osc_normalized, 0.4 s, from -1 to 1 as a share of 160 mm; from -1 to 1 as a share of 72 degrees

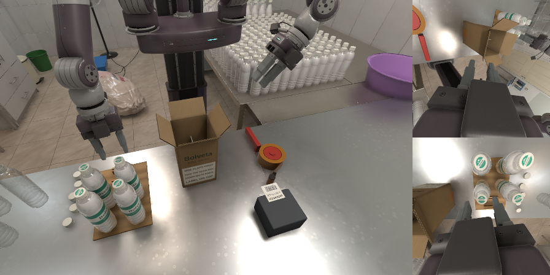R 519 -339 264, 14 2 -99, 15 -99 0, 50. L 469 122 384, 0 -63 -77, -1 -77 63, 30. Base. Camera 952 -189 690, -68 19 -71, 28 96 -1

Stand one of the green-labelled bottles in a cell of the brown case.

[0.008, -0.006, -0.211, 0.001, 0.001, 0.007, -0.06, 0.000, 0.000, 0.000, 0.000, 0.000, 0.000, 0.36, 0.000, 0.000, 0.000]
